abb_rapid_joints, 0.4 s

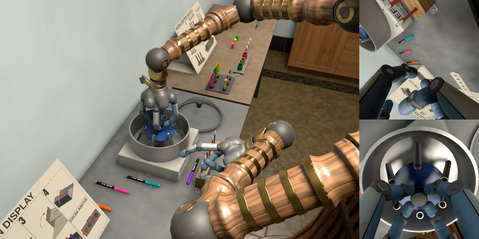R joints 55 73 -105 100 70 -79 -131, 651 -287 974, -1 0 -100, -100 -1 1, 32, tips 0 -25 179, 26 0 179, 0 27 179, -27 0 179. L joints 19 61 -125 131 6 -109 116, 453 -40 1000, 70 -3 -71, -71 2 -70, 47, tips 0 -31 133, 17 0 179, 0 -97 179, -17 0 179. Torso joints 516. Base. Camera 454 676 1829, 9 -75 -65, -99 -14 2
T_ROB_R: MoveAbsJ [55.1,72.6,-104.8,100.2,70.0,-79.3,-131.3], vmax, fine, tool0;
T_ROB_R: g_MoveTo 32.4;
T_ROB_R: Set_thumb [0.0,-25.4,178.8];
T_ROB_R: Set_index [26.4,0.2,178.9];
T_ROB_R: Set_middle [-0.3,26.6,179.1];
T_ROB_R: Set_ring [-26.9,-0.3,178.7];
T_ROB_L: MoveAbsJ [18.5,60.7,-125.1,130.9,5.9,-108.8,115.6], vmax, fine, tool0;
T_ROB_L: g_MoveTo 46.8;
T_ROB_L: Set_thumb [0.0,-30.5,133.0];
T_ROB_L: Set_index [17.4,0.0,178.7];
T_ROB_L: Set_middle [-0.1,-97.0,178.9];
T_ROB_L: Set_ring [-17.2,-0.1,178.9];
Set_torso [516.5];
Set_base [0.0,0.0,0.0];

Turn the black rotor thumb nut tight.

T_ROB_R: MoveAbsJ [55.0,72.5,-104.7,100.2,69.6,-79.6,-129.6], vmax, fine, tool0;
T_ROB_R: g_MoveTo 27.9;
T_ROB_R: Set_thumb [0.0,-26.4,178.8];
T_ROB_R: Set_index [25.0,-0.7,179.1];
T_ROB_R: Set_middle [-0.3,23.9,179.5];
T_ROB_R: Set_ring [-20.1,-0.3,178.8];
T_ROB_L: g_MoveTo 46.9;
T_ROB_L: Set_thumb [0.0,-30.9,133.0];
T_ROB_L: Set_index [17.8,0.0,178.6];
T_ROB_L: Set_middle [-0.1,-96.8,178.7];
T_ROB_L: Set_ring [-17.7,-0.1,178.9];
Set_base [-0.1,-0.1,0.0];
